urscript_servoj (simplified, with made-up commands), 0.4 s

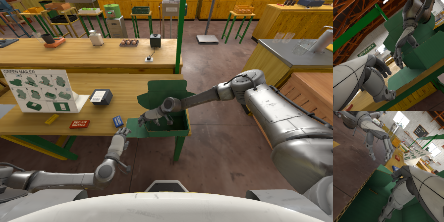R joints 76 29 -108 85 -45 11 115, 510 111 833, 3 15 -99, -2 99 15, 104, tips 9 -8 133, 25 112 135, 7 113 135, -11 113 132. L joints 16 62 -89 124 -61 -77 115, 416 229 848, 61 -3 -79, -79 4 -61, 46, tips 13 -19 134, 25 -82 135, 6 -82 136, -11 -82 132. Torso joints 770. Base. Head 0 52. Camera 131 2 1462, 62 0 -78, 0 -100 0
right: servoj([1.3200, 0.5029, -1.8891, 1.4916, -0.7813, 0.1863, 2.0013])
right: rq_move(0)
right: set_thumb([0.009, -0.008, 0.133])
right: set_index([0.025, 0.112, 0.135])
right: set_middle([0.007, 0.113, 0.135])
right: set_ring([-0.011, 0.113, 0.132])
left: servoj([0.2812, 1.0905, -1.5497, 2.1726, -1.0649, -1.3421, 2.0086])
left: rq_move(141)
left: set_thumb([0.013, -0.019, 0.134])
left: set_index([0.025, -0.082, 0.135])
left: set_middle([0.006, -0.082, 0.136])
left: set_ring([-0.011, -0.082, 0.132])
set_torso([0.770])
set_base([0.000, 0.000, 0.0000])
set_head([0.0008, 0.8989])

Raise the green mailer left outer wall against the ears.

right: servoj([1.3362, 0.5116, -1.8910, 1.5080, -0.7764, 0.1857, 2.0113])
right: set_thumb([0.009, -0.010, 0.133])
right: set_index([0.025, 0.113, 0.135])
right: set_ring([-0.011, 0.114, 0.132])
left: rq_move(142)
left: set_thumb([0.013, -0.020, 0.134])
left: set_index([0.025, -0.081, 0.135])
set_base([0.000, 0.000, 0.0001])
set_head([0.0026, 0.8988])
